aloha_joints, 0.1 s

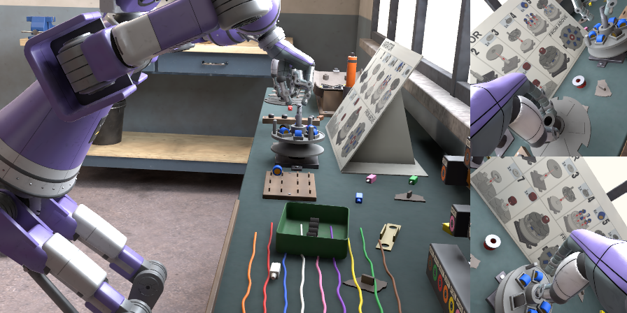R joints 150 11 -99 107 74 -86 79, 496 58 143, 6 -23 -97, 97 24 0, 10, tips 16 29 124, 16 66 126, 7 43 69, -10 40 61. L joints 103 85 -55 118 93 -66 3, 474 308 112, 0 0 -100, -87 50 0, 16, tips 15 -30 124, 23 -61 125, 6 -61 125, -10 -43 55. Torso joints 300. Base. Camera 448 -1292 400, -7 96 -29, 100 7 2
[1.801, 1.487, -0.968, 2.065, 1.620, -1.147, 0.058, 0.16, 0.015, -0.030, 0.124, 0.023, -0.061, 0.125, 0.006, -0.061, 0.125, -0.010, -0.043, 0.055, 2.615, 0.190, -1.719, 1.869, 1.293, -1.498, 1.371, 0.11, 0.016, 0.029, 0.124, 0.016, 0.066, 0.126, 0.007, 0.043, 0.069, -0.010, 0.040, 0.061, 0.300, 0.000, 0.000, 0.000]

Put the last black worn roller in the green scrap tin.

[1.803, 1.486, -0.966, 2.065, 1.619, -1.151, 0.059, 0.01, 0.016, -0.049, 0.118, 0.022, -0.052, 0.122, 0.006, -0.050, 0.120, -0.010, -0.043, 0.055, 2.576, 0.370, -1.677, 2.012, 1.260, -1.259, 0.988, 0.10, 0.015, 0.029, 0.124, 0.016, 0.064, 0.126, 0.007, 0.044, 0.073, -0.010, 0.040, 0.065, 0.300, 0.000, 0.000, 0.000]
